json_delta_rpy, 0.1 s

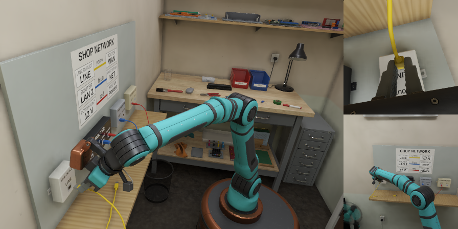R 721 614 162, 66 0 -75, 1 100 0, 13. Camera 411 1151 713, 9 -89 -44, -99 -13 7

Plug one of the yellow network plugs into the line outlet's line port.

{"arm": {"position": {"x": 2.6, "y": -1.5, "z": -3.1}, "grip": 0.00}}
